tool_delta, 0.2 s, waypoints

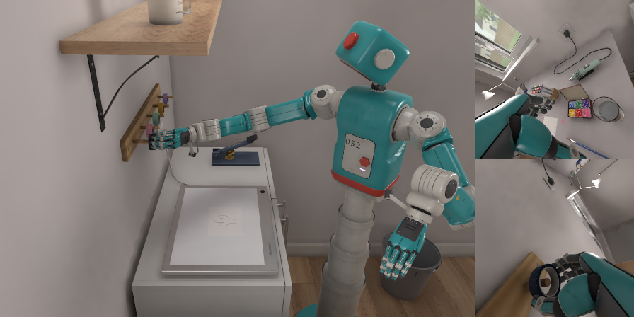R -215 427 867, -100 0 -2, 2 -13 -99, 37, tips 10 8 82, 14 55 82, 2 55 83, -8 50 80, -18 51 72. L 299 492 503, 0 100 0, 70 0 72, 63, tips 10 8 81, 14 -69 82, 3 -70 83, -8 -70 80, -19 -69 68. Camera 1545, 1 48 88, 100 -1 0

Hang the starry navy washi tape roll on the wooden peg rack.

R501501514500500500485t500508500i500494500m500498499r500501500 L500500500500500500500
